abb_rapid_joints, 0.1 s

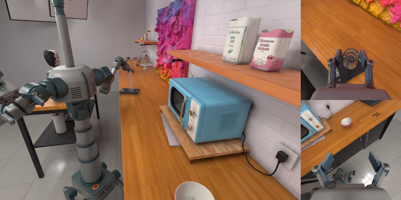R joints 0 65 64 144 -80 97 36, 302 -362 372, 78 26 -56, 20 -96 -18, 96. L joints -43 26 121 111 -137 96 5, -163 768 243, 5 75 -66, 100 -7 -1, 52. Torso joints 416. Base. Camera 906 -536 633, -48 78 -40, 85 53 1
T_ROB_R: MoveAbsJ [0.4,65.4,63.8,143.7,-80.2,96.7,36.1], vmax, fine, tool0;
T_ROB_R: g_MoveTo 96.0;
T_ROB_L: MoveAbsJ [-43.4,25.6,120.7,111.3,-137.2,96.2,4.8], vmax, fine, tool0;
T_ROB_L: g_MoveTo 52.1;
Set_torso [415.7];
Set_base [0.0,0.0,0.0];

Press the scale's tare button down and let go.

T_ROB_R: MoveAbsJ [0.4,65.3,63.8,143.7,-80.2,96.8,36.0], vmax, fine, tool0;
T_ROB_L: MoveAbsJ [-43.2,24.1,121.5,113.7,-136.3,97.2,5.1], vmax, fine, tool0;
